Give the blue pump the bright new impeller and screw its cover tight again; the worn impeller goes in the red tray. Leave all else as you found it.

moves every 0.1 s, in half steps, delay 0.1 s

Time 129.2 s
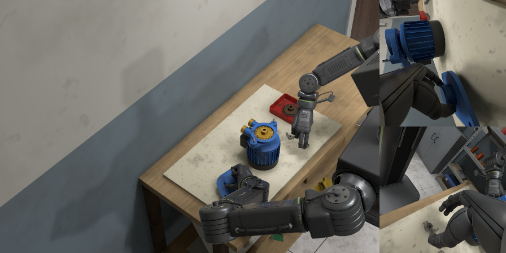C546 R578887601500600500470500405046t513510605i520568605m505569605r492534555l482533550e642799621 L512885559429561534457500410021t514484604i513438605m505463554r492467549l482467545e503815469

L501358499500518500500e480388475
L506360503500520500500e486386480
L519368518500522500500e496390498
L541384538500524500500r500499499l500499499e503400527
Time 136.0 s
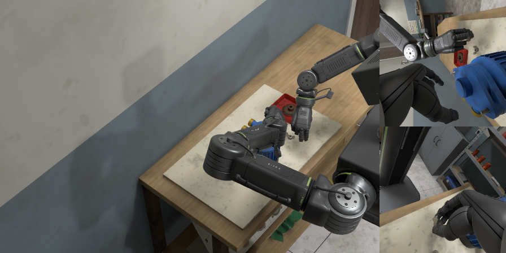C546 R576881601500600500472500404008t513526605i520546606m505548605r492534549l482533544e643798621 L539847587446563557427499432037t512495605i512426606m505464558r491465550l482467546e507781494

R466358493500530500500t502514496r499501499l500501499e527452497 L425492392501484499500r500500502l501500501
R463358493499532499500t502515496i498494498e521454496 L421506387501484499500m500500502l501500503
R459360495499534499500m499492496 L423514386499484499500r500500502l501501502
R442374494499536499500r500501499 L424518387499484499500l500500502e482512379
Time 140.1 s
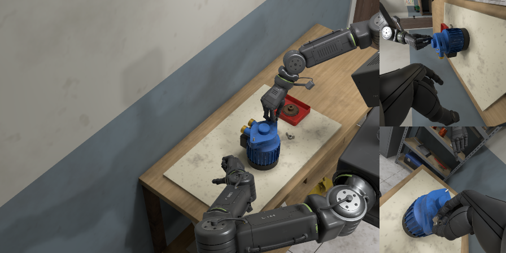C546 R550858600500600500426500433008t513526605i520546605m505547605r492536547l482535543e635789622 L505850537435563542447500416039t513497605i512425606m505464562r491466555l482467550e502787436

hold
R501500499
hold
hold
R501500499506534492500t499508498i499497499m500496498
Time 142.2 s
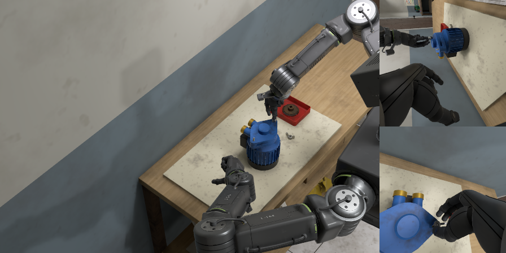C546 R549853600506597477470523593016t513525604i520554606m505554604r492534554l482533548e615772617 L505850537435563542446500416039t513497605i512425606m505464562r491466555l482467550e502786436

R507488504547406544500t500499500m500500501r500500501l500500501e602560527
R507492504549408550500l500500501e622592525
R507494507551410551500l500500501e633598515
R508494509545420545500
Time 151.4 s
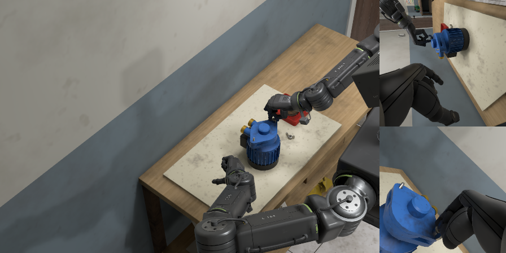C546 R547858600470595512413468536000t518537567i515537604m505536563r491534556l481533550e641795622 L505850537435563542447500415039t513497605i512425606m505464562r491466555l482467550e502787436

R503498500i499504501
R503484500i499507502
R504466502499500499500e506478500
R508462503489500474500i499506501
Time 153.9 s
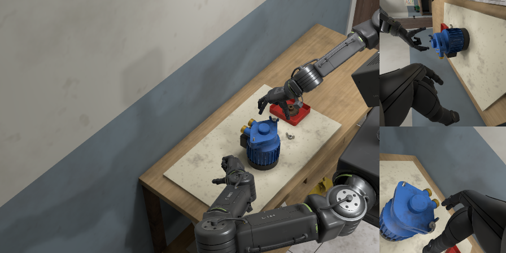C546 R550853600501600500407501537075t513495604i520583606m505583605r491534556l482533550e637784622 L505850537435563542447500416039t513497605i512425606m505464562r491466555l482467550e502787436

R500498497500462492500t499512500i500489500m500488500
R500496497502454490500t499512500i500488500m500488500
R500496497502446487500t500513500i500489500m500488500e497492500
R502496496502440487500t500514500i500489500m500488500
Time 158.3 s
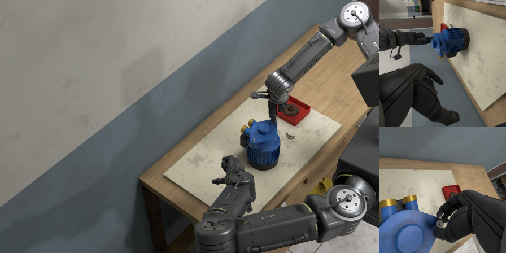C546 R549858601497597474510526596019t511523605i520554605m505555606r491534556l482533550e609773616 L505850537435563542447500415039t513497605i512425606m505464562r491466555l482467550e502786436

R503500503500548500500t511510497m499494498
R503498503501532499500
Rt512511497
Rm499494498
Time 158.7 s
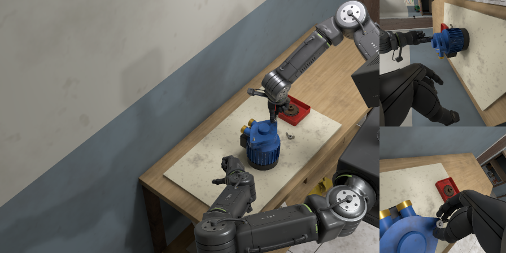C546 R549858601492597476531526592020t510522605i520554605m505555606r491534556l482533550e606771614 L505850537435563542447500415039t513497605i512425606m505464562r491466555l482467550e502786436

R501500501t513512497
Rt514513497m499493498
R500500500499482499500t514507497i500505500m499499498
R497500500497440500500t515501498i500511500m499506498
R496500498497400500500t515495498i500514500m499512498e534496512
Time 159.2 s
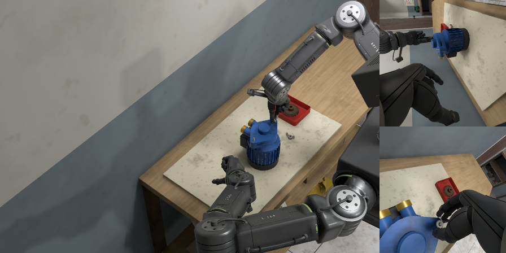C546 R549858601493597475527525593021t512522604i520556605m505555605r491534556l482533550e606771614 L505850537435563542447500416039t513497605i512425606m505464562r491466555l482467550e502786436

R494498497499374501500t513493499m499514499e550514521
R494490497500380500500t509493499m500510501e561528527
R499474496501410501500t496493501m501504502e559526524
R502456496501444501500t489494501
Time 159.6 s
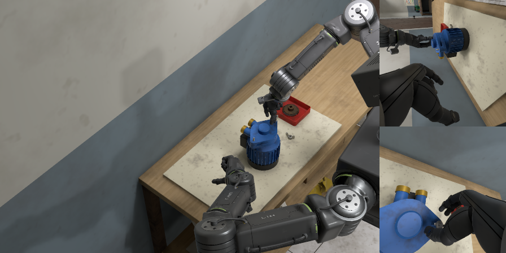C546 R549858601510596475465527590041t525515603i520568605m504569604r491534556l482533550e613772617 L505850537435563542446500416039t513497605i512425606m505464562r491466555l482467550e502787436

R503442497t488496501
R508442503500482503500
R521450511500470506500
R536462521500452508500
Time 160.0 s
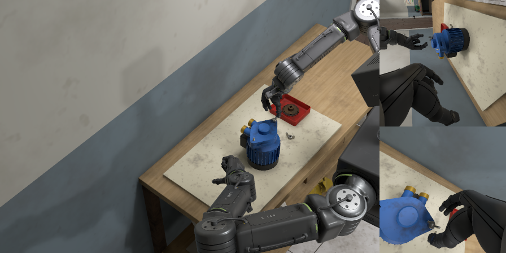C546 R549849601513597478448525582046t513510604i520569605m505569606r491534556l482533550e620772618 L505850537435563542447500416039t513497605i512425606m505464562r491466555l482467550e502786436

R550476530500438508500e611532516
R557490534500430511500e618552512
R561502539500428511500e620564505
R560516537501428513500
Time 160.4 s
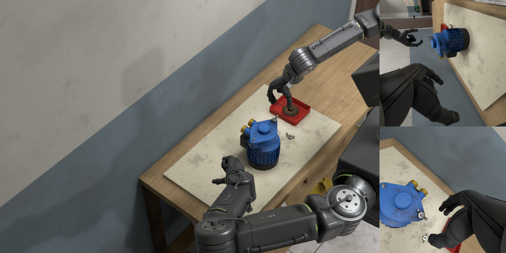C546 R557845606515597483422522559046t513510604i520569605m505569606r491534556l482533550e637775621 L505850537435563542446500416039t513497605i512425606m505464562r491466555l482467550e502787436

R551530531502428511500
R540542522502426511500
R529550516502426511500
R521558511501426513500
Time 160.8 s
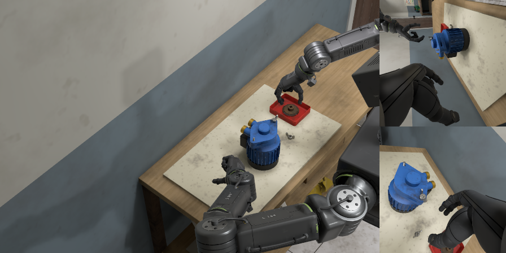C546 R565850611514598490404516522046t513510604i520569605m505569606r491534556l482533550e653784620 L505850537435563542446500416039t513497605i512425606m505464562r491466555l482467550e502787436

R514564506501426513500
R510570502501426513500
R506576500501426513500
R504582499501426513500
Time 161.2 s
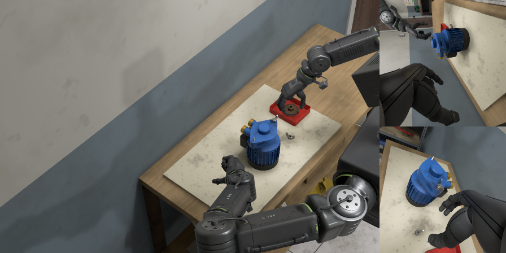C546 R567861612511599495402510481046t513510604i520569605m505569606r491534556l482533550e655788620 L505850537435563542447500416039t513497605i512425606m505464562r491466555l482467550e502787436

R501584499501426513500
R503584497501428513500
R503582497501428513500
R503576497501436513500
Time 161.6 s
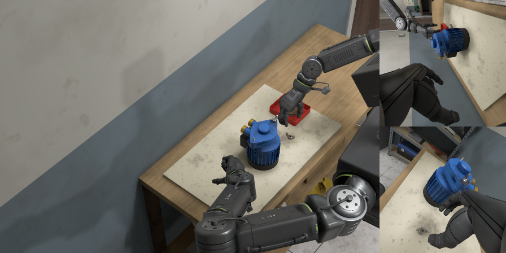C546 R567875613506600498418504443046t513510604i520569605m505569606r491534556l482533550e648794621 L505850537435563542447500416039t513497605i512425606m505464562r491466555l482467550e502787436

R502562496501450510500
R502544496501466507500
R503524497
hold
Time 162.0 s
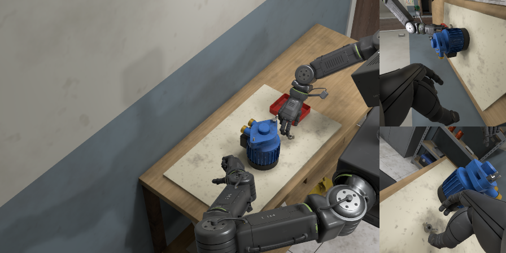C546 R567886612501600499437500422046t513510604i520569605m505569606r491534556l482533550e641801621 L505850537435563542447500416039t513497605i512425606m505464562r491466555l482467550e502787436

R501502499
hold
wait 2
R501516499500496500500t500503500i500498500m500497500
R501534499501492499500t500506500i500495500m500495500
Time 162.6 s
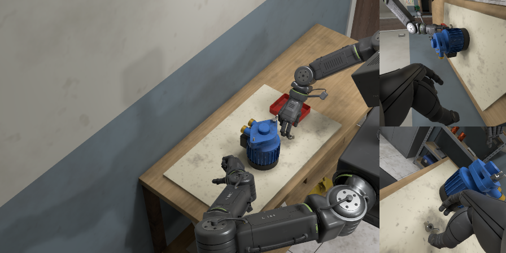C546 R567887613500600500438500421046t513510604i520569605m505569606r491534556l482533550e640802621 L505850537435563542447500415039t513497605i512425606m505464562r491466555l482467550e502787436

R501548499m500495500
R500546500i500495500m500494500
R500532500501498501500t500504500i500495500m500494500
Ri500495500m500494500
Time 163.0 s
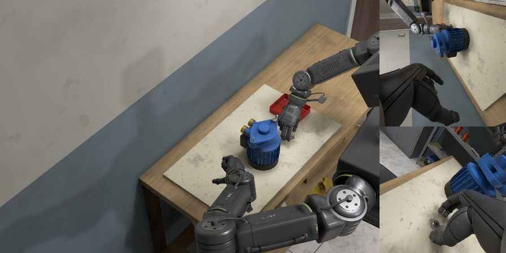C546 R567893613501600500441500419036t513515604i520564605m505564606r491534556l482533550e637806621 L505850537435563542447500415039t513497605i512425606m505464562r491466555l482467550e502787436

Rt500503500i500495500m500494499
Rt500503500i500495500m500494500
Rt500504500i500495500m500494500
Ri500495500m500495500
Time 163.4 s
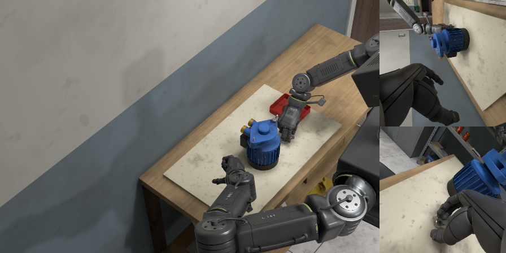C546 R567895613500600500441500419026t513519604i520558605m505556605r491534556l482533550e637807620 L505850537435563542447500416039t513497605i512425606m505464562r491466555l482467550e502787436

Rt499504500i500495500m500494500
Rt499504500i500495500m500494500
Rt500504500i500495500m500495500
Rt500504500i500494500m500494500
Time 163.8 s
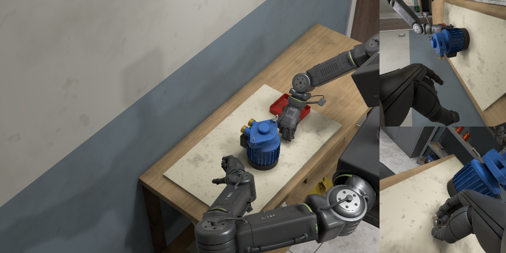C546 R567895613500600500441500419015t513523604i520552606m505550606r491534556l482533550e636807620 L505850537435563542447500415039t513497605i512425606m505464562r491466555l482467550e502787436

Rt500504500i500494500m500494500
Rt500499500m500499499
Rt500505499i499498499m500497498r500500499l501500499
Rt501511497i499497498m500496497r500500497l501500498
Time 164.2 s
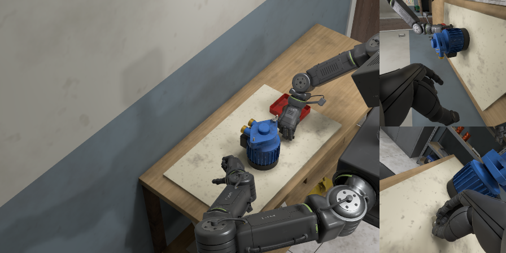C546 R567895613500600500442500419010t512524605i520547606m505546606r491534556l482533550e637807621 L505850537435563542447500415039t513497605i512425606m505464562r491466555l482467550e502787436

Rt502515495i499496497m500495497
Rt502514496l501500498
Ri499493497m499494497r500500498l501500498
Rt501512497i498492498r500500498
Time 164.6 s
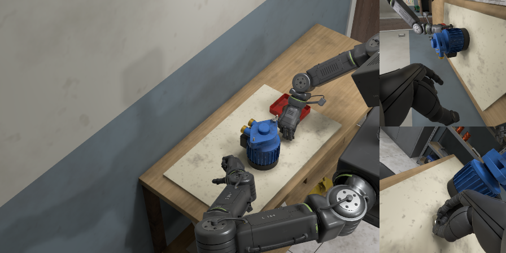C546 R567895613500600500441500419008t513526604i520548605m506546605r492534553l482533548e637807620 L505850537435563542447500416039t513497605i512425606m505464562r491466555l482467550e502787436

Rr500500498l500500498
hold
Rt500512496m500494498r500500498l500500498
hold
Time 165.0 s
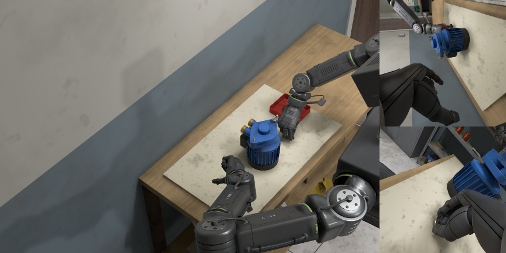C546 R567895613500600500441500419008t513526604i520548606m505546605r492534551l482533546e637807620 L505850537435563542447500416039t513497605i512425606m505464562r491466555l482467550e502787436

hold
R501478499r500501498l500501498e500486503
R503452500e513472505
R506416503500496500500e525456506
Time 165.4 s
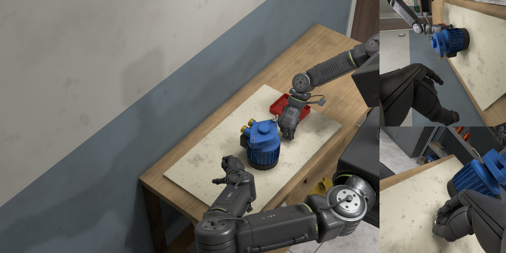C546 R567895613500600500441500419008t513526604i520548606m505545606r492534550l482533545e637807621 L505850537435563542447500416039t513497605i512425606m505464562r491466555l482467550e502787436

R510390505500494500500e538448505
R511372506500490500500r500501499l500501500e537446504
R513364507500490500500
R513360507499490499500
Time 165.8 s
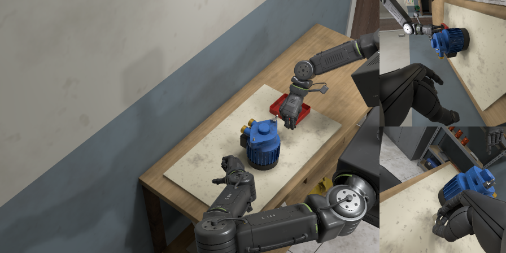C546 R568879614500600501444501417008t513526604i520548606m505545606r492535548l482534543e642799622 L505850537435563542447500416039t513497605i512425606m505464562r491466555l482467550e502787436

R513360507499490499500
R506360500499488499500
R495364491500488500500e506460497
R470382468500486500500
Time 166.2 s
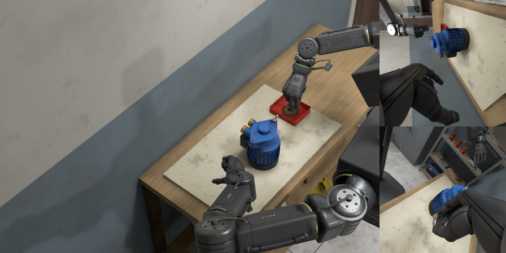C546 R570856615500600501449501414008t513526604i520548606m505545606r492535548l482534543e649792621 L505850537435563542447500416039t513497605i512425606m505464562r491466555l482467550e502786436

R444406443499486499500
R419440423499488499500
R405468411499488499500
R400486405500490500500e392482500
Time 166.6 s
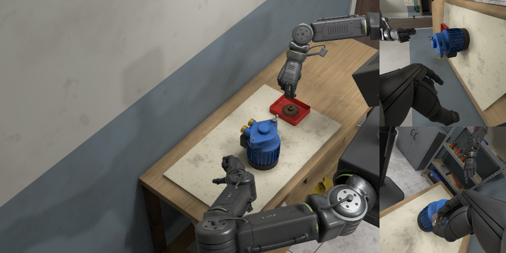C546 R563839608500600501455501411008t513526604i520548606m505545606r492535548l482535543e643786622 L505850537435563542447500415039t513497605i512425606m505464562r491466555l482467550e502786436

R400496402499490501500
R402504402499490501500
R404514404499488501500
R413540414500488503500e386514475
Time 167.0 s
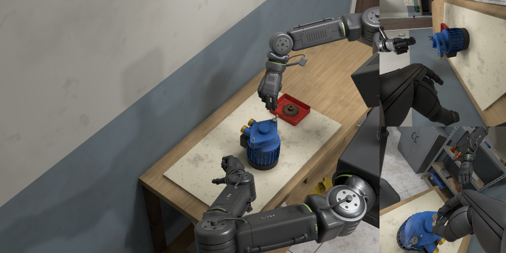C546 R546838593501600500461501408008t513526604i520548606m505545606r492535548l482535543e625784621 L505850537435563541447500415039t513497605i512425606m505464562r491466555l482467550e502787436

R427566429500488503500
R453574453
R477568475500494503500
R495544491
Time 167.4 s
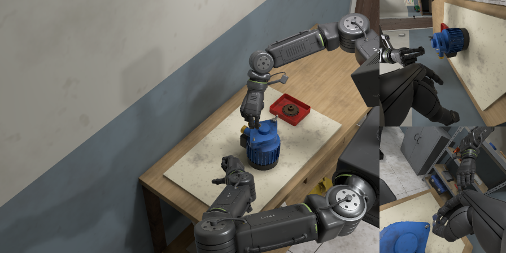C546 R533846580501600500467501406008t513526604i520548606m505545606r492535548l482535543e608787617 L505850537435563542447500415039t513497605i512425606m505464562r491466555l482467550e502786436

hold
hold
hold
R501500499
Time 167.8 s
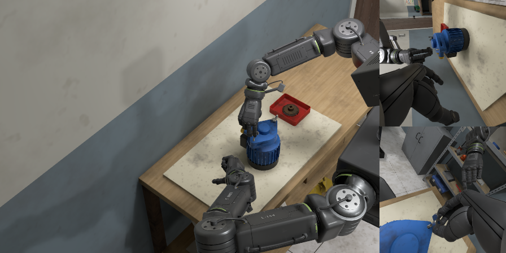C546 R532852579500600500469500405008t513526604i520548606m505545606r492535548l482535543e607790617 L505850537435563542447500416039t513497605i512425606m505464562r491466555l482467550e502786436

hold
hold
Rt499512497m499495498r500501499l500501499
R501504499
R501508499
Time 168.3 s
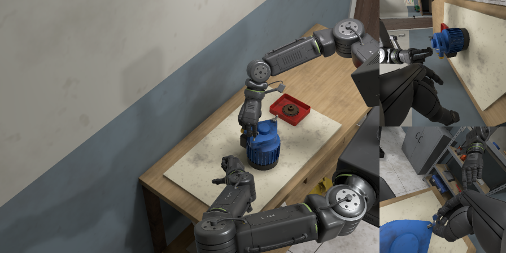C546 R531852579500600500468500405008t513526604i520548606m505546606r492536547l482535543e607790617 L505850537435563542447500416039t513497605i512425606m505464562r491466555l482467550e502786436

R503512497
R503514497
R503514497
R503510497
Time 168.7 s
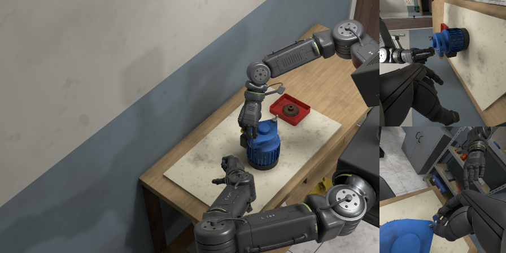C546 R531854579500600500468500405008t512526604i520547606m504546606r492536547l481535542e606791617 L505850537435563542447500416039t513497605i512425606m505464562r491466555l482467550e502786436

R503508497
hold
R501504499
R503504500
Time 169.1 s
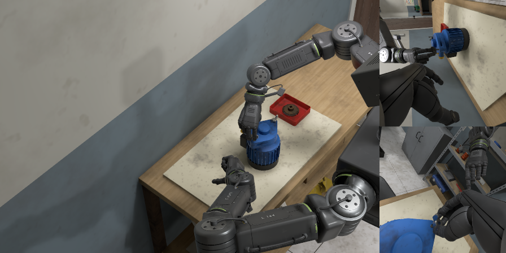C546 R532856579500600500468500405008t512526604i520547606m504546606r492536547l482535542e606792617 L505850537435563542447500416039t513497605i512425606m505464562r491466555l482467550e502786436

hold
R503504500
hold
R501506499
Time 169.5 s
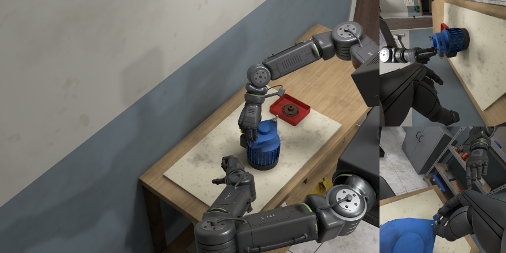C546 R532856579500600500468500405008t512526604i520547606m504546606r492536547l482535542e606793617 L505850537435563542447500416039t513497605i512425606m505464562r491466555l482467550e502786436

R501508499
R501510499
R500508500
R500506500
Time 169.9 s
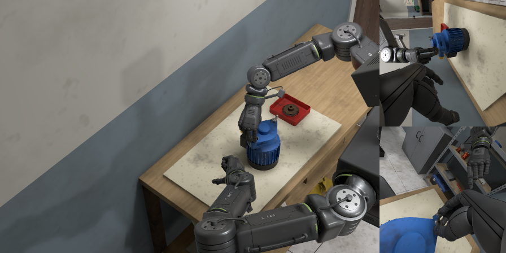C546 R532858579500600500468500405008t512526605i520547606m504546606r492536547l482535542e606794616 L505850537435563542447500416039t513497605i512425606m505464562r491466555l482467550e502786436

Re496496498
hold
hold
R501500499
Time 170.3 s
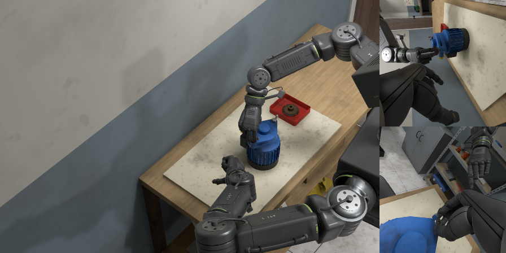C546 R532858579500600500468500405008t512526605i520548606m504545606r492536547l482535542e606793616 L505850537435563542447500415039t513497605i512425606m505464562r491466555l482467550e502787436

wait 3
Rt501513496
hold
R501500499501506499500t501510497i499494497m500497498
R503498497509540495500t500504499i500498499m500499499
R507498496517584489500t500499500i500501500m500501500
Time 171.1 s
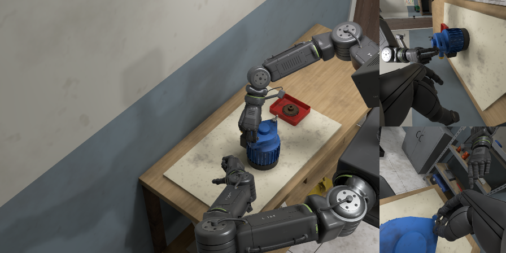C546 R532858579500600500468500405008t512526605i520547606m504545606r492536547l481535542e606793616 L505850537435563542447500416039t513497605i512425606m505464562r491466555l482467550e502787436

R504496496520616484500t500499500m500501500
R502494493519630482500t501498500i499502500m500501500
R497492494515632478500t501498500i500503500m500501499e461414471
R496494498512636475500t500496500i500505500m500502499e457448472
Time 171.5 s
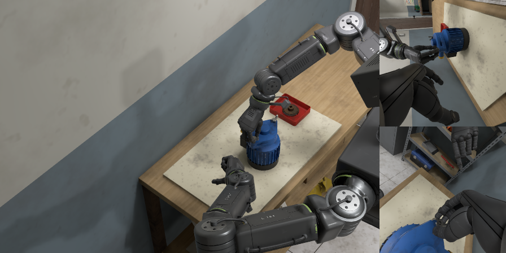C546 R532858579511599508424514436012t512524605i520549606m504549606r492536547l482535542e607781616 L505850537435563542447500415039t513497605i512425606m505464562r491466555l482467550e502787436

R494494503508638479500t500498500
R494496505506642489500t500501500i500502500
R497496508504642499500t500502500m499498499
R498498510503642503500
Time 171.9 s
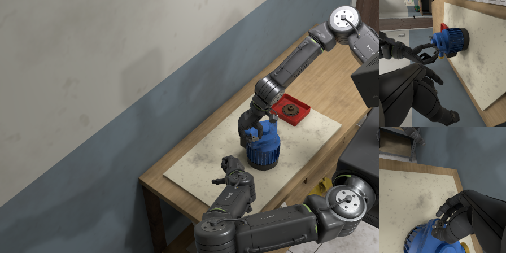C546 R532857578527596498404527507019t512521605i520553606m505553606r492536547l482535542e601774612 L505850537435563542447500415039t513497605i512425606m505464562r491466555l482467550e502787436

R501498510503640503500m499497499e456502473
R503498509501640501500m500496499e451490466
R504498507501640501500e446490460
R505496506501634501500m500496498e448474453
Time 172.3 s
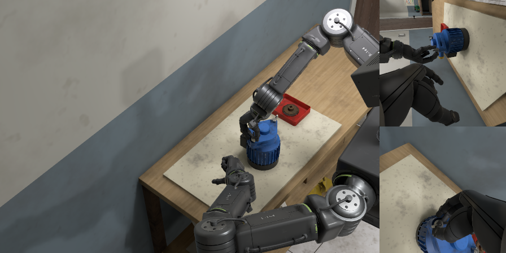C546 R531857579517596480439527574018t512522605i520553606m504553606r492536547l482535542e594774608 L505850537435563542447500415039t513497605i512425606m505464562r491466555l482467550e502787436

R506482503501570501500e474468470
R503464497501486501500t502502499m500496498
R501460499514422512500
R504470504529396528500m500496499e553486533
